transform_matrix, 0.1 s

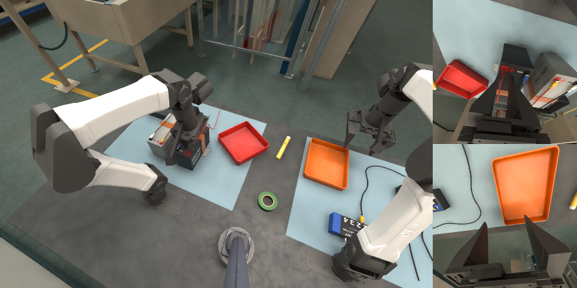R 399 -293 116, 1 -2 -100, 4 100 -2, 75. L 214 233 113, 20 -3 -98, 6 100 -1, 21. Camera -92 25 634, 55 20 -81, 34 -94 0
right matrix: -0.999 0.037 0.011 0.399 0.037 0.999 -0.019 -0.293 -0.012 -0.019 -1.000 0.116; gripper: 0.075
left matrix: -0.977 0.059 0.204 0.214 0.055 0.998 -0.026 0.233 -0.205 -0.015 -0.979 0.113; gripper: 0.021

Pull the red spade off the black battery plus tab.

left matrix: -0.977 0.058 0.205 0.214 0.054 0.998 -0.026 0.232 -0.207 -0.015 -0.978 0.111
